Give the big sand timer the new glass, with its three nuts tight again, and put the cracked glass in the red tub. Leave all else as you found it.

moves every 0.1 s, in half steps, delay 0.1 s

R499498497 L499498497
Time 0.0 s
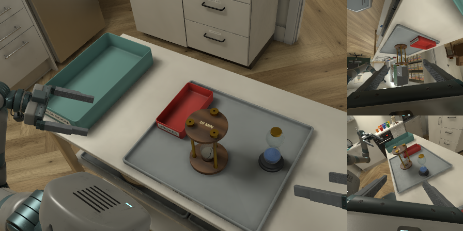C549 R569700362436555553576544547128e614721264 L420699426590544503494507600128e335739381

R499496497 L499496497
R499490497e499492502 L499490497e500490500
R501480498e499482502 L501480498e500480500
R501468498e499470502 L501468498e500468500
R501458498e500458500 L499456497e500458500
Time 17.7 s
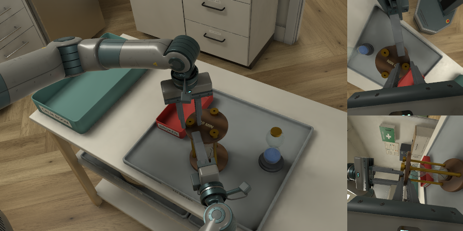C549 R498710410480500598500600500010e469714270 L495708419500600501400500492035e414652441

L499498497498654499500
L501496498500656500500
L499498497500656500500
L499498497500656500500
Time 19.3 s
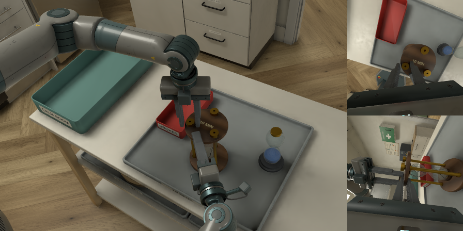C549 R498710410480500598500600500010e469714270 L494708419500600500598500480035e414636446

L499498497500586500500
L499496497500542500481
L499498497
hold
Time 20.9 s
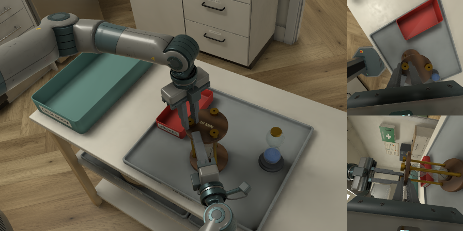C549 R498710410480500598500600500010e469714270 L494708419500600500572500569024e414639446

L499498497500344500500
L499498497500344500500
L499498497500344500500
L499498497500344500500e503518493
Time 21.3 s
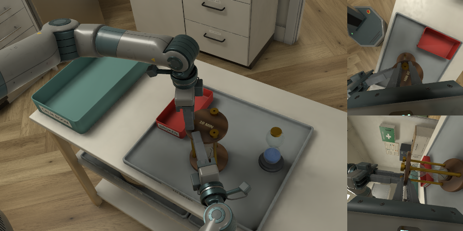C549 R498710410480500598500600500010e469714270 L494708419500600500495500600024e413643445

L499498497500344500500
L499498497500344500500
L499498497500344500500
L499498497500344500500
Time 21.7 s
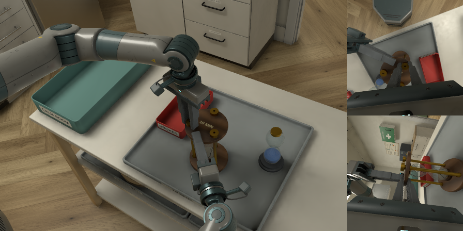C549 R498710410480500598500600500010e469713270 L494708419500600500421500561024e413646444

L499498497500344500500
L499498497500344500500
L499498497500344500500
L499498497500370500500
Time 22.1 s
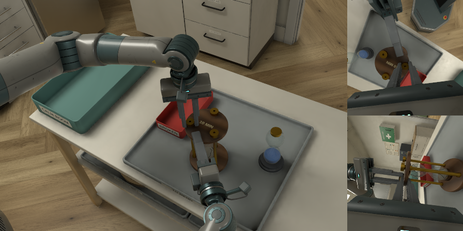C549 R498710410480500598500600500010e469713270 L494708419500600500402500480024e413651442

L499498497500416500500
hold
hold
hold
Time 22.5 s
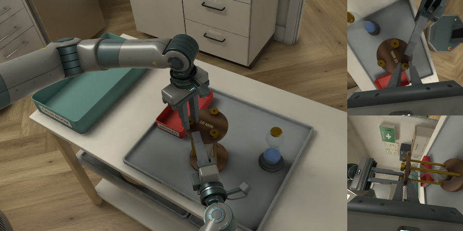C549 R498710410480500598500600500010e469713270 L494708419500600500428500431024e413654440

hold
hold
L499498497502500501511
hold
hold
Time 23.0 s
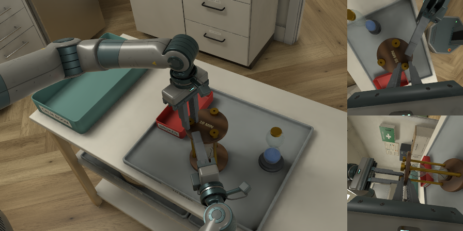C549 R498710410480500598500600500010e469713270 L494708419500600500429500430032e413655440

L499498497500500500500
L499498497500524500500
L499498497500570500500
L501496498500614500500
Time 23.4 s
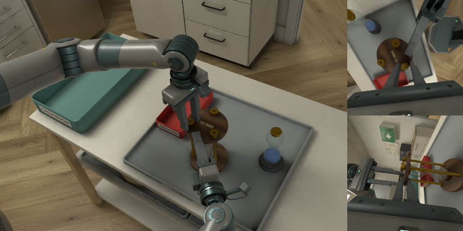C549 R498710410480500598500600500010e469713270 L494708419500600500427500431035e413654440

L501496498500640500500
L501498498500650500500
L499498497500654500500
L501498498500656500500
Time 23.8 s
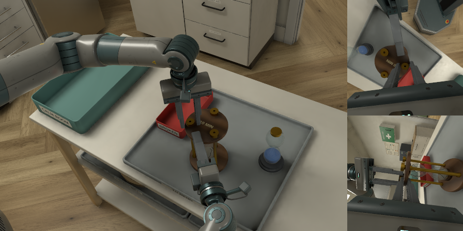C549 R498710410480500598500600500010e469713270 L494708419500600500400500492035e413650442

L499498497500656500500
L499498497500656500500
L499498497500656500500
L501498498500656500500
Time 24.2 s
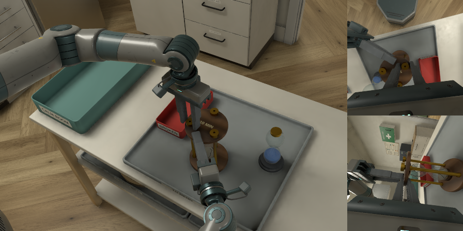C549 R498710410480500598500600500010e469713270 L494708419500600500429500570035e413646444

L499498497500656500500
L499498497500656500500
L499498497500656500500
L499498497500656500500
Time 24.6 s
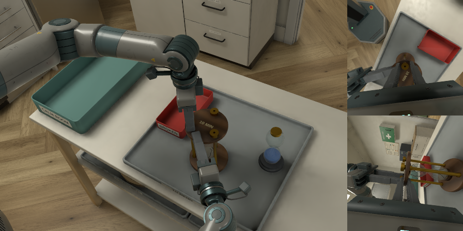C549 R498710410480500598500600500010e469713270 L494708419500600500506500600035e413642445

L501496496500654500500
L499498497500654500500
L499498497500656500500
L499498497500656500500
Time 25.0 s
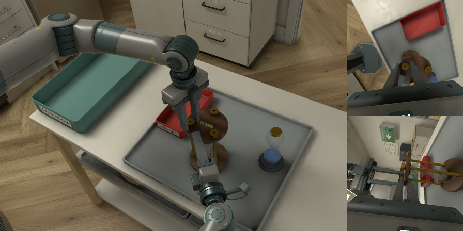C549 R498710410480500598500600500010e469713270 L494708419500600500579500561035e414639446

L499498497499656502500
L499498497502656501500
L501498498500656500500
L499498497500630500500
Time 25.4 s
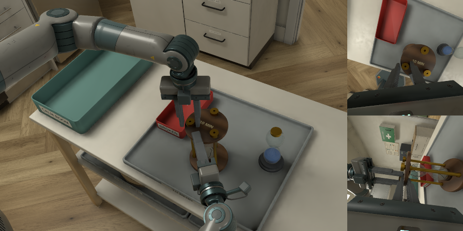C549 R498710410480500598500600500010e469713270 L494708419500600500598500480035e414636446

L499498497500584500500
L501498498500542500481
hold
hold
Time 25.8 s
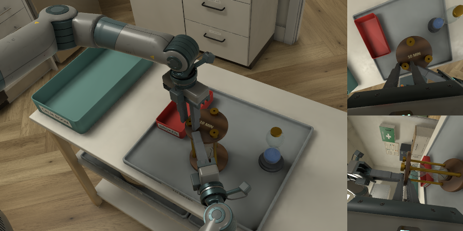C549 R498710410480500598500600500010e469713270 L494708419500600500572500430034e414634447

L499498497
L499498497502474501500
L499498497502428501500
L499498497500386500500
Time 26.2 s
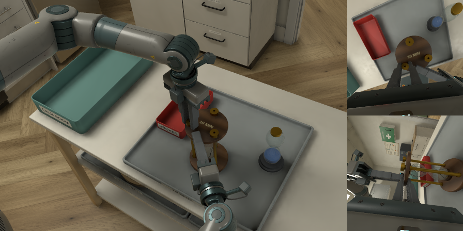C549 R498710410480500598500600500010e469713270 L494708419500600500572500431024e414634447

L499498497500360500500e503510497
L499498497500350500500
L499498497500346500500
L499498497500344500500
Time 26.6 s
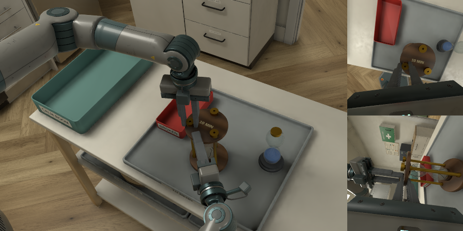C549 R498710410480500598500600500010e469714270 L494708419500600500600500491024e414636446

L499498497500344500500
L499498497500344500500
L499498497500344500500
L499498497500344500500
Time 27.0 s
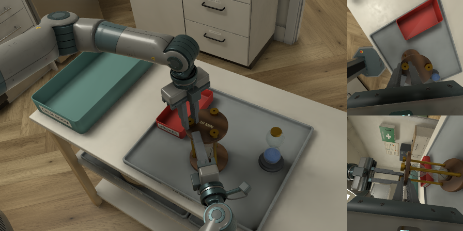C549 R498710410480500598500600500010e469714270 L494708419500600500572500569024e414639446

L499498497500344500500
L499498497500344500500
L499498497500344500500
L499498497500344500500
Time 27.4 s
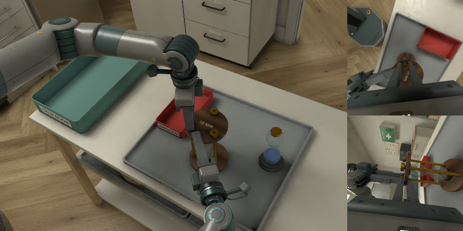C549 R498710410480500598500600500010e469714270 L494708419500600500495500600024e414642445

L499498497500344500500
L499498497500344500500
L499498497500344500500
L499496497500344500500
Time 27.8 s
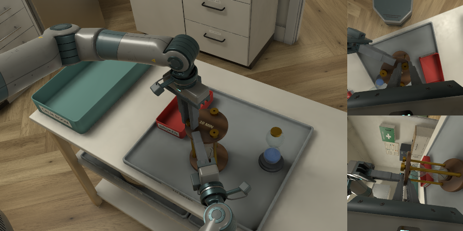C549 R498710410480500598500600500010e469714270 L494708419500600500421500562024e413646444

L499496497500344500500
L499496497502344501500
L499496497502344501500
L499496497500370500500
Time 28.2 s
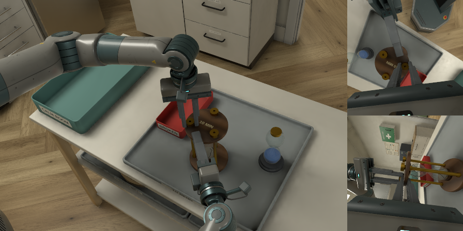C549 R498710410480500598500600500010e469714270 L494708419500600500402500481024e413651442

L499498497500414500500
hold
hold
hold
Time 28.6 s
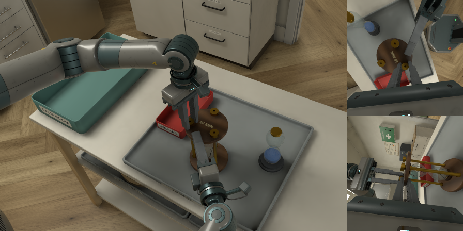C549 R498710410480500598500600500010e469714270 L494708419500600500428500431024e413655440

hold
hold
L499498497500500500511
hold
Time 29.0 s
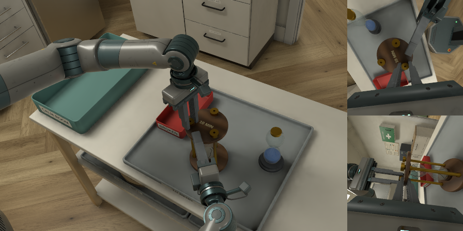C549 R498710410480500598500600500010e469714270 L494708419500600500429500429024e413655440

hold
hold
L499498497500526500500
L499498497500570500500
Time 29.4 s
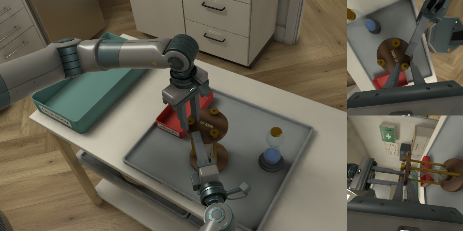C549 R498710410480500598500600500010e469714270 L494708419500600500429500430035e413655440

L501496498500612500500
L501496498500638500500
L501496498500648500500
L499498497500652500500
